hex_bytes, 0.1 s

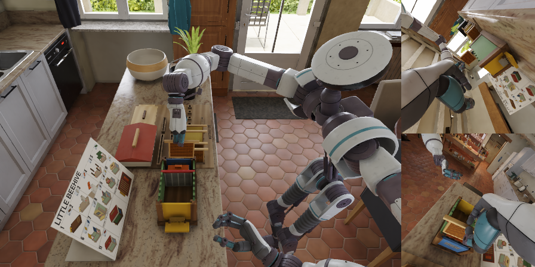R -72 762 807, 1 100 1, -3 1 -100, 0, tips 24 42 133, 27 69 136, 9 56 79. L 76 833 440, -97 -24 -1, -1 7 -100, 26, tips 21 -35 153, 29 -81 154, 6 -81 155. Base. Camera 1986, 1 66 75, 100 -2 0

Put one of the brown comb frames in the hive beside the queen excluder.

7D98F9810800800800FFF800800800800800800800800800800800800800800800C81800800800800800800800800800800800800
